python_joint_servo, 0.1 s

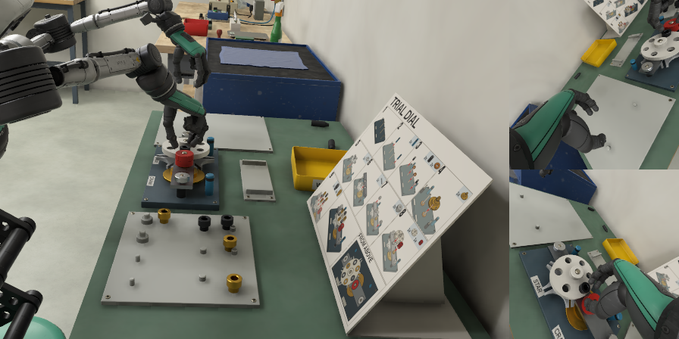R joints 135 30 -105 106 85 -56 51, 544 29 88, 2 3 -100, 86 51 3, 27, tips 15 25 124, 23 68 126, 6 67 126, -10 42 58, -22 41 52. L joints 148 81 -112 97 105 -72 -10, 544 386 136, 1 0 -100, -89 45 0, 45, tips 15 -16 124, 24 -76 125, 6 -76 125, -10 -41 66, -21 -39 60. Torso joints 134. Base. Camera 576 -1062 505, 11 91 -40, 99 -8 9
right.servo_j([2.348, 0.532, -1.824, 1.848, 1.484, -0.976, 0.891])
right.gripper.move(0.027)
right.move_thumb(0.015, 0.025, 0.124)
right.move_index(0.023, 0.068, 0.126)
right.move_middle(0.006, 0.067, 0.126)
right.move_ring(-0.010, 0.042, 0.058)
right.move_little(-0.022, 0.041, 0.052)
left.servo_j([2.586, 1.408, -1.953, 1.696, 1.833, -1.257, -0.173])
left.gripper.move(0.045)
left.move_thumb(0.015, -0.016, 0.124)
left.move_index(0.024, -0.076, 0.125)
left.move_middle(0.006, -0.076, 0.125)
left.move_ring(-0.010, -0.041, 0.066)
left.move_little(-0.021, -0.039, 0.060)
torso.move(0.134)
base.move(0.000, 0.000, 0.000)

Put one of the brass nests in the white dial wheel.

right.servo_j([2.340, 0.703, -1.807, 1.897, 1.618, -0.947, 0.576])
right.gripper.move(0.030)
right.move_thumb(0.015, 0.024, 0.124)
right.move_index(0.023, 0.070, 0.126)
right.move_middle(0.006, 0.069, 0.126)
right.move_ring(-0.010, 0.040, 0.062)
right.move_little(-0.021, 0.040, 0.057)
left.move_index(0.024, -0.077, 0.125)
left.move_middle(0.006, -0.077, 0.125)
